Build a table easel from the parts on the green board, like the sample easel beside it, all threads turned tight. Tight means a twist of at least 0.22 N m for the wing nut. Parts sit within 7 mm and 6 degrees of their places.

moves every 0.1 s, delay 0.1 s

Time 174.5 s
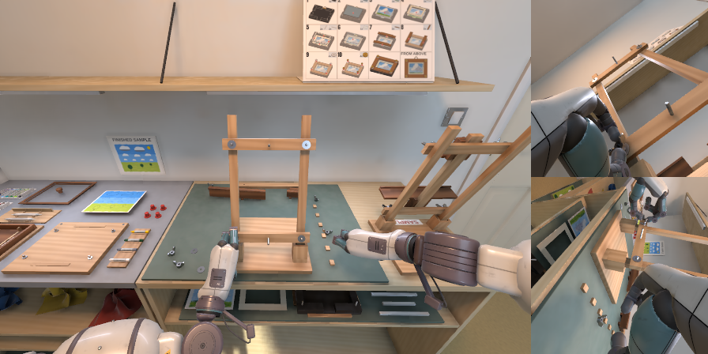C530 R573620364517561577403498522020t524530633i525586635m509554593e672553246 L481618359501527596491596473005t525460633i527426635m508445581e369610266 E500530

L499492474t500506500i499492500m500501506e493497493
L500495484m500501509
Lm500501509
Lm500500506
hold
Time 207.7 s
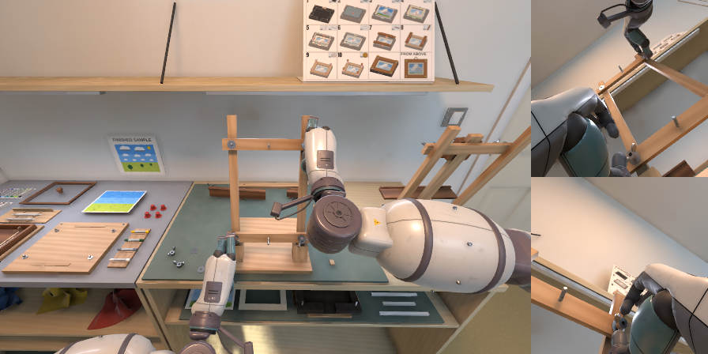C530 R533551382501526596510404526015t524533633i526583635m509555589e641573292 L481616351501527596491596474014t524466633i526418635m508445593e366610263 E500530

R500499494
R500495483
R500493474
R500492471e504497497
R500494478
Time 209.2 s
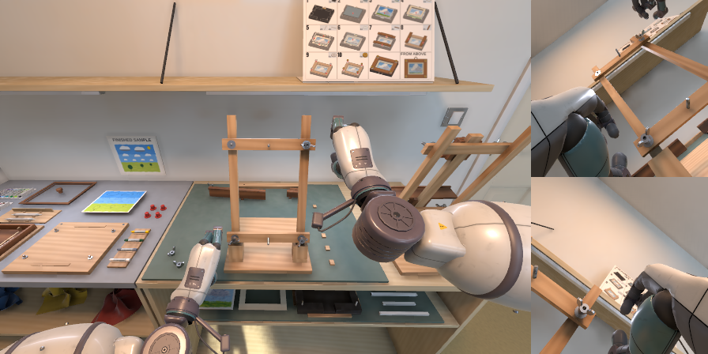C530 R551549374507531595490406532015t524534633i526583635m509554593e657563276 L470616354501545589484588456014t524466633i526418635m508445593e356599259 E500530

R535508511493498482500e523480461 L478499538483504504500
R528511511493497482500e516483469 L484498542484504504500
R520516511493497482500 L489498544484505504500
R515517511493497482500 L492497546484506504500e502474521
R511519511493497482500 L495496548485506504500e505473526
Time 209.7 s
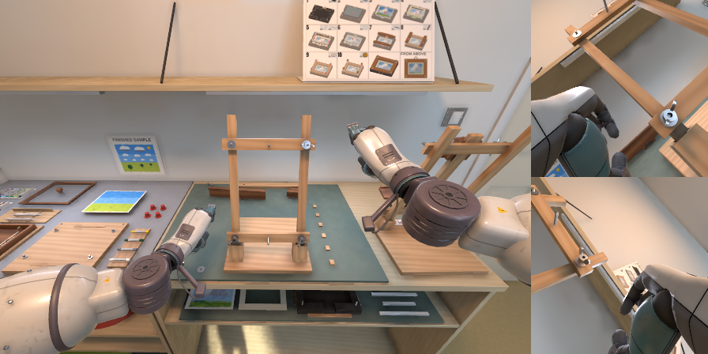C530 R567555379515538591458419541015t524534633i526583635m509554593e668553257 L460616374503569572474570434014t524466633i526418635m508445593e350581262 E500530

R508521511493496483500 L497497548485506504500e509474530
R506523512492496483500 L498499545486506503500e511475530
R505523512492495483500 L499499541488505503500e512476528
R503524511492495483500 L500498532491504502500
R502525510491495483500 L501499521494503501500
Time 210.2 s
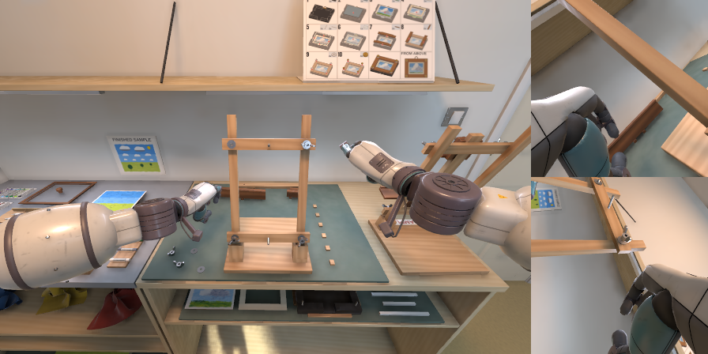C530 R571566385522543587432443546015t524534633i526583635m509554593e669550255 L459616397505585553462550422014t524466633i526418635m508445593e355568276 E500530

R502525511491495483500 L500500510
R502525512491495484500 L499500503
R503526512491495484500e494487513
R505526513490494484500e494483514
R508525514490494484500e494481513
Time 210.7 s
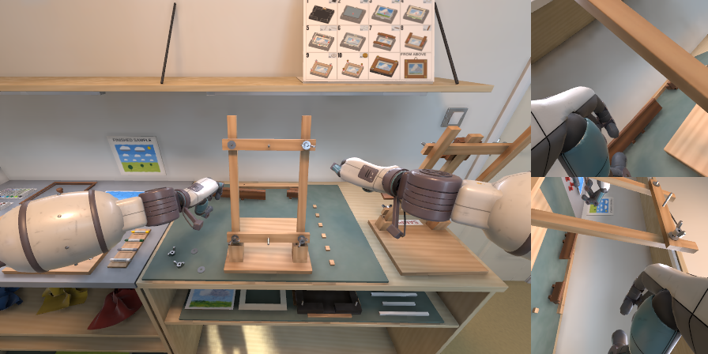C530 R572581391528548583415474545015t524534633i526583635m509554593e667546260 L459616401505587549461547421014t524466633i526418635m508445593e357565280 E500530

R511527515490494485500e492483515
R514524517491494486500e492483514
R518530515491495488500e492486513
R517519514495496492500e495486507
R514517509496498495500e497494505
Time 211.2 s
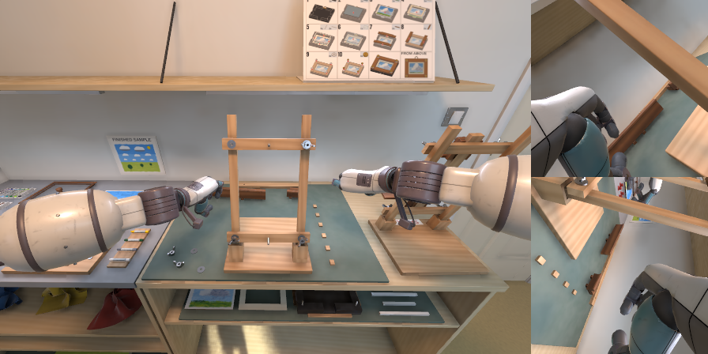C530 R580594399533553578407503537015t524534633i526583635m509554593e663537267 L459616401505587550461548421014t524466633i526418635m508445593e357565280 E500530

R507507505e499497502
R502505500
hold
hold
hold
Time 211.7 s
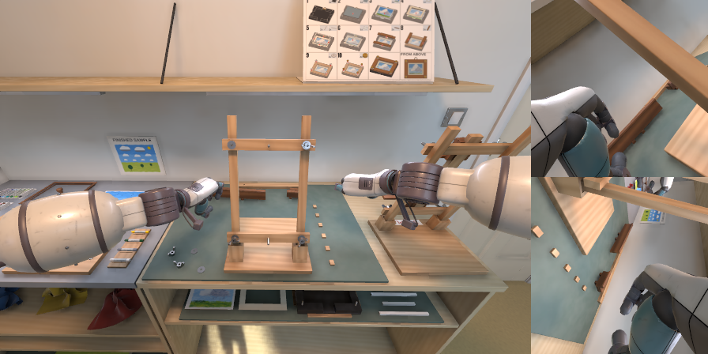C530 R583598401533554577407506536015t524534633i526583635m509554593e662536269 L459616401505587549461547421014t524466633i526418635m508445593e357565280 E500530

hold
B502502500
B509508500
R499500501 B517516499
B526523499
L496505504499500500500 B532528499
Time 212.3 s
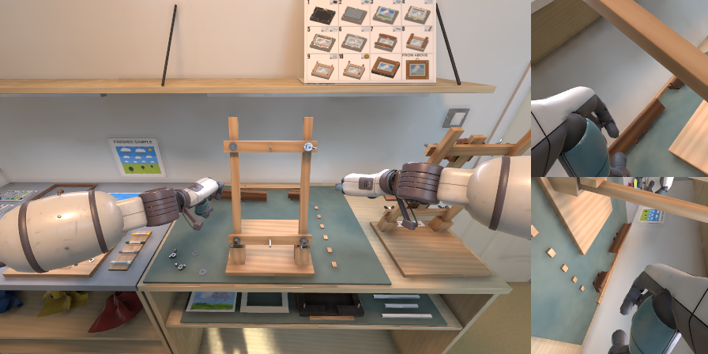C530 R582597402533554578407505536015t524534633i526583635m509554593e661536270 L459615401505586550460548421014t524466633i526418635m508445593e356566282 E500530

B535531498
L500501501 B534531498
B531528498
B525523499
B517516499
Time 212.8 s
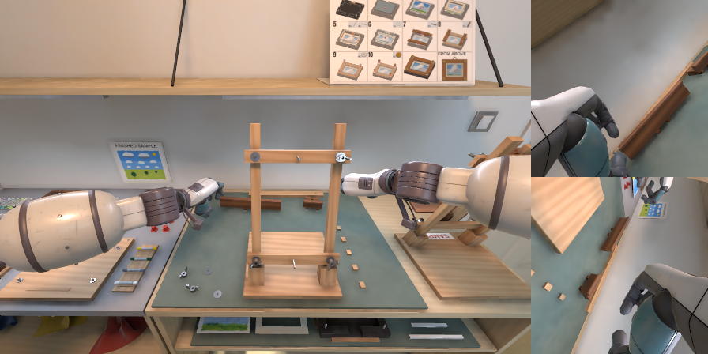C530 R582598401534554577407506536015t524534633i526583635m509554593e663535268 L459617400505587549461547421014t524466633i526418635m508445593e357565280 E500530

B508507500
hold
hold
hold
hold
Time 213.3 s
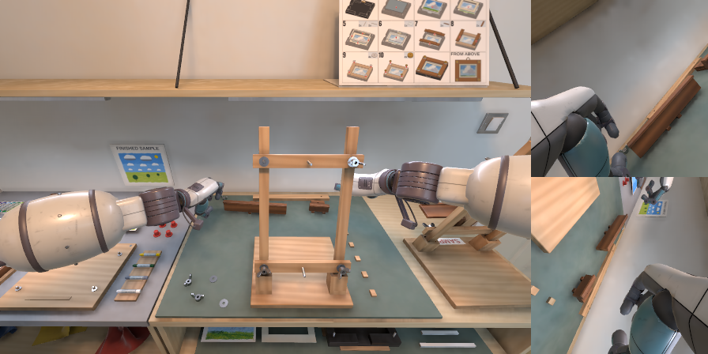C530 R582598401534554577407506536015t524534633i526583635m509554593e662536269 L459616401505587549460547421014t524466633i526418635m508445593e357565281 E500530

hold
hold
hold
hold
hold
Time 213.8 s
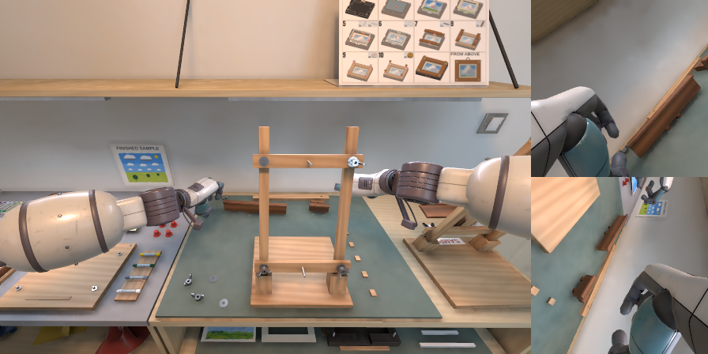C530 R582598401533554577407506536015t524534633i526583635m509554593e662536269 L459617400505587549460547421014t524466633i526418635m508445593e357565280 E500530

hold
L499501514496502501500
L500502527492504502500
L501502539490505502500
L501504544488506503500e527465536
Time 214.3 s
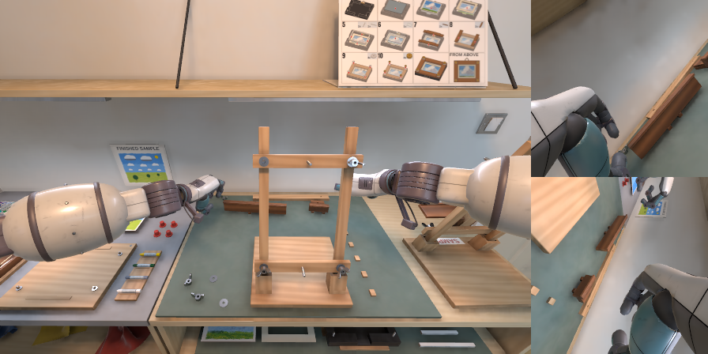C530 R582597401534554577407506536015t524534633i526583635m509554593e662536269 L459617406505590544458542420014t524466633i526418635m508445593e360562285 E500530

L500504545488506503500
L498504543488506503500e535474535
L497508542488506503500e537498532
L497511543488506503500e541518531
L497519541488506503500
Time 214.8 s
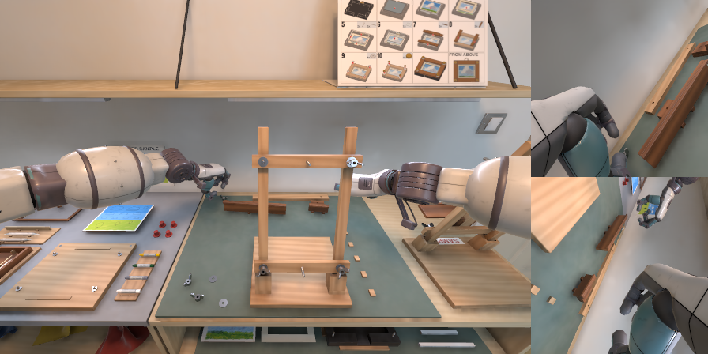C530 R582598401534554577407506536015t524534633i526583635m509554593e662536269 L458620429503597524447522418014t524466633i526418635m508445593e377550304 E500530

L498523537489506502500
L498525531490506503500
L498527522491505503500
L498525513494503502500
L498520505496502502500
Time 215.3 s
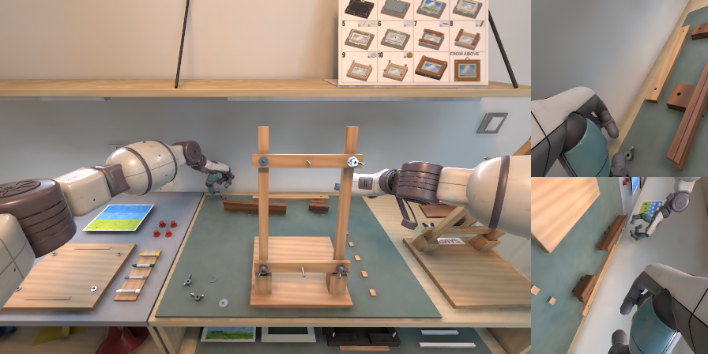C530 R582598401534554577407506536015t524534633i526583635m509554593e662536269 L457633446501600501436502423014t524466633i526418635m508445593e408563320 E500530

L498510501
hold
hold
hold
hold
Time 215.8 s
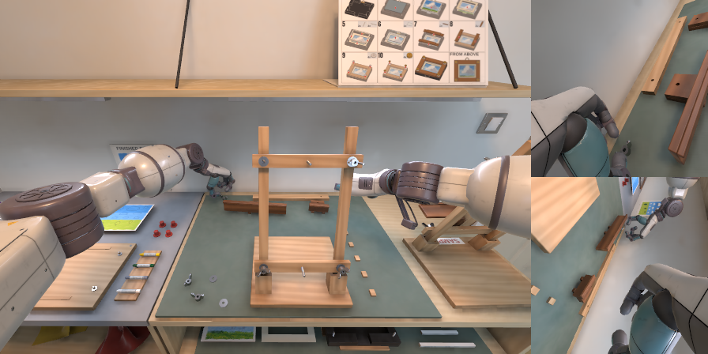C530 R582598401533554577407506536015t524534633i526583635m509554593e662536269 L457637447500600499435499424014t524466633i526418635m508445593e411565321 E500530

L501505504
L501510507
L502518505
L501522502
L500519500
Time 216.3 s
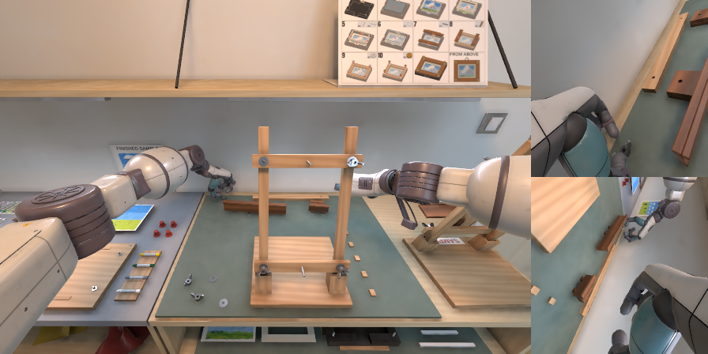C530 R582598401533554577407506536015t524534633i526583635m509554593e662536269 L457641448500600499435499424014t524466633i526418635m508445593e416567322 E500530

L500511500
hold
L499502500
hold
hold
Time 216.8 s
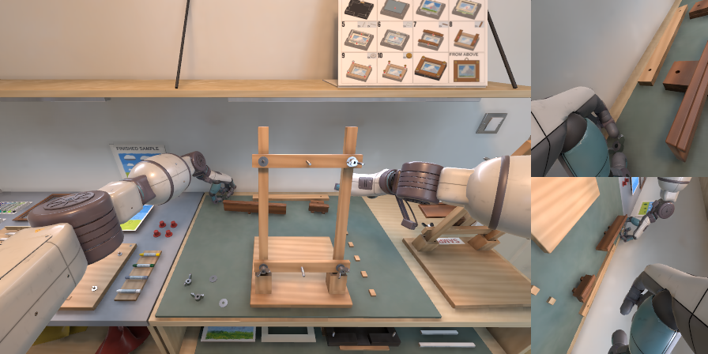C530 R582598401533554577407506536015t524534633i526583635m509554593e662536269 L457646449500600499435499424014t524466633i526418635m508445593e418570323 E500530

Lt500497500i500503501
Lt500495500i500504501
hold
Li500505500
Li500505500
Lt500499500
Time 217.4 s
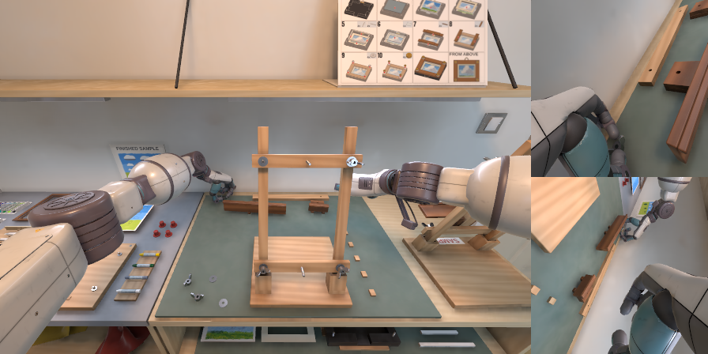C530 R582598401533554577407506536015t524534633i526583635m509554593e662536269 L457646449500600499436499424008t524461633i526421635m508445593e418570323 E500530

Lt500499500i500505500
Lt500497500
Lt500497500i500505500
Lt500496500i500505500
Lt500500499i500501500
Lt501498498i501502498m500500497
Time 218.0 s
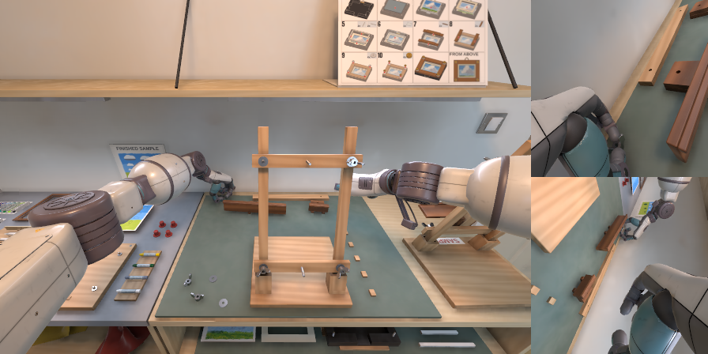C530 R582598401533554577407506536015t524534633i526583635m509554593e662536269 L457646449500600499436499424002t524459634i527427636m508445593e418570323 E500530

Lm500501496
Lt501496499i501504499
Lm500500496
Lm500500496
Li500503499m500500496
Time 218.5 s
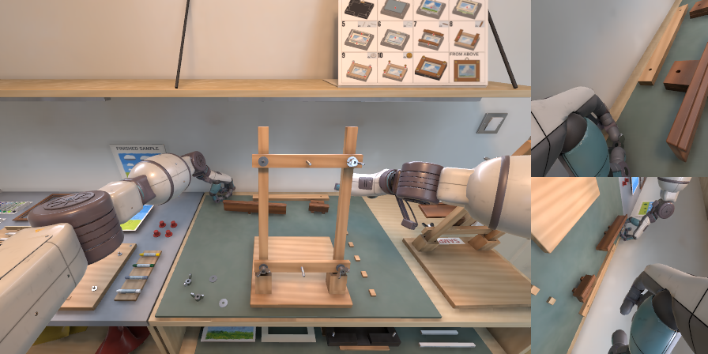C530 R582598401533554577407506536015t524534633i526583635m509554593e662536269 L457646449500600499436499424002t525458633i527427635m509446588e418570323 E500530

L499500500m500500496
L499497500
L500491500m500499497e495492499
L500483500e492488500
L498477496502503500500e481487496
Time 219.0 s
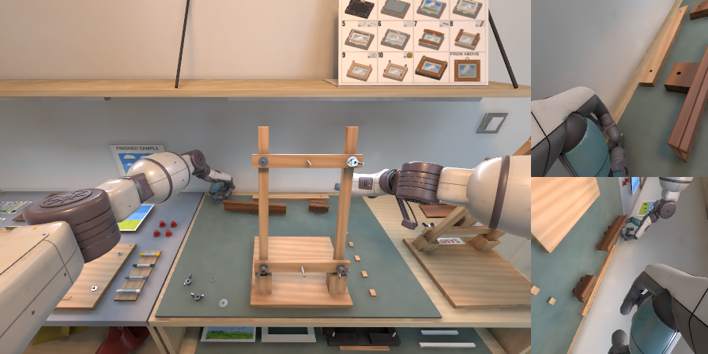C530 R582598401533554577407506536015t524534633i526583635m509554593e662536269 L457643448499600499436499424002t525458633i527427635m509445582e417569322 E500530

L496475488505508499500
L490470480508513499500
L484470473509515500500
L482470468509516500500
L484471465510516501500e449493471
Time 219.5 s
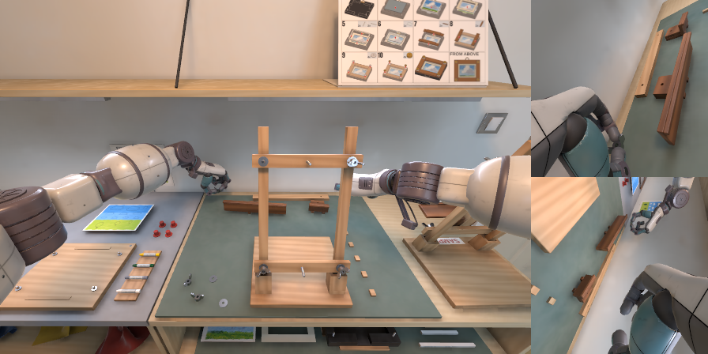C530 R582598401533554577407506536015t524534633i526583635m509554593e662536269 L453629440500599512422507437002t525458633i527427635m509445582e398563315 E500530

L487472463510516501500e452492469
L491472461510516502500e457493469
L496474459510516502500e461496469
L501472458510516502500e465495469
L505474456510516503500e468494469
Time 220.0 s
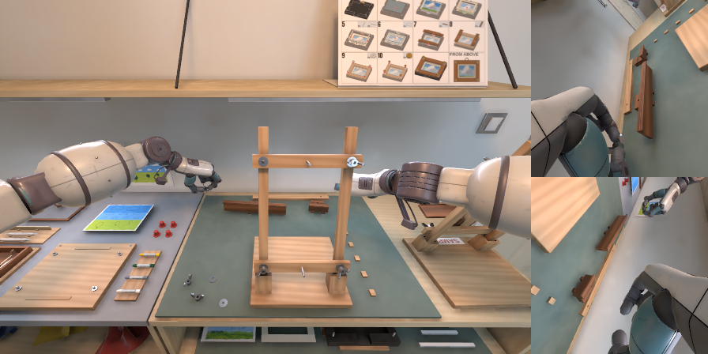C530 R582598401533554577407506536015t524534633i526583635m509554593e662536269 L448613418502594533407514467002t525458633i527427635m509445582e369559295 E500530

L508473455511515504500e471493470
L511474454511515505500e475492473
L514473454512514505500e477491473
L517473454512514506500e480490475
L519473454512513506500e483490478
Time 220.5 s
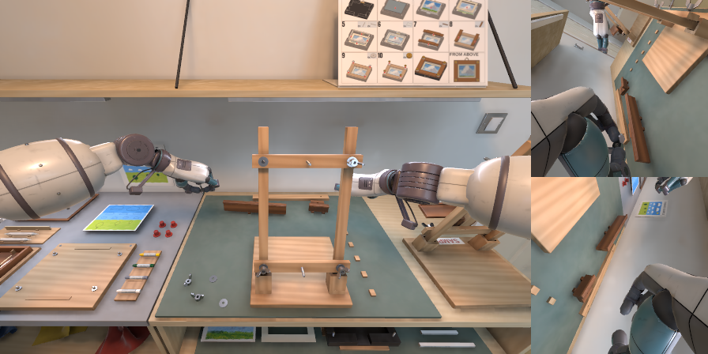C530 R582598401533554577407506536015t524534633i526583635m509554593e662536269 L453599397504586551401510492002t525458633i527427635m509445582e357555283 E500530

L520474454511512507500e485490480
L521475455511511508500e488490483
L523473456512511508500e491488486
L525474457512511508500
L526473459513510509500
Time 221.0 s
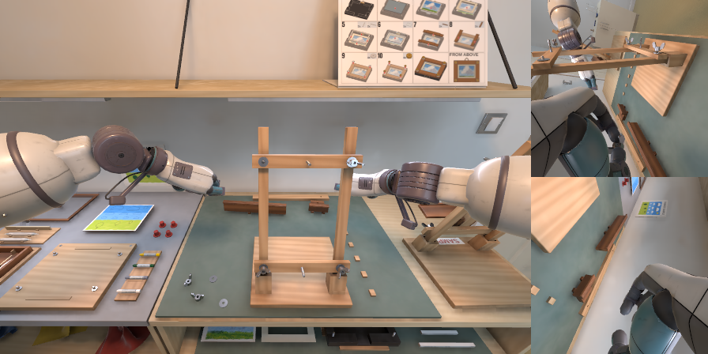C530 R582598401533554577407506536015t524534633i526583635m509554593e662536269 L464585374505573568401495514002t525458633i527427635m509445582e350550273 E500530

L528473460513509509500
L530472462513508510500
L532471465513507511500e507483513
L534471469513506511500
L537470474513506511500t499498499m500500499
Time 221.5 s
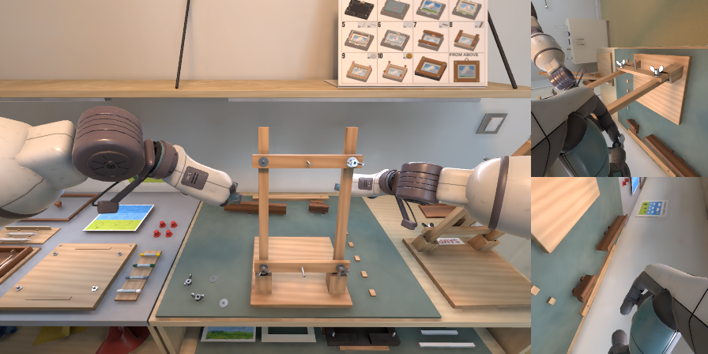C530 R582598401533554577407506536015t524534633i526583635m509554593e662536269 L480569354505554584407472524002t525458633i527427635m509445582e350543274 E500530

L539470479513505512500
L541471485513504513500
L539475492512503512500e540471541
L533480499511502511500
L523486505510501510500
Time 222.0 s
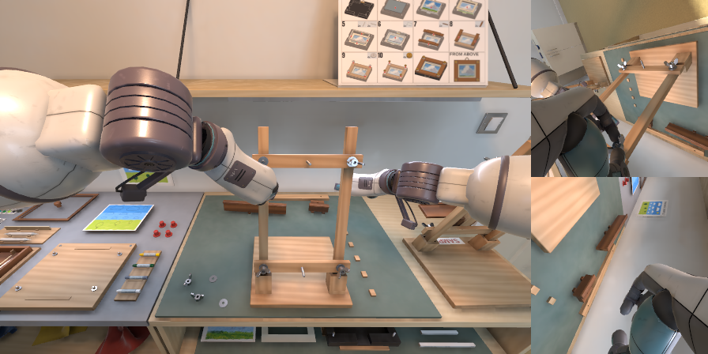C530 R582598401534554577407506536015t524534633i526583635m509554593e662535269 L500553346502534594418447521002t524459633i527427635m509445581e366531293 E500530

L513493508507500507500
L505498507504500503500
L501500504501500501500
hold
hold
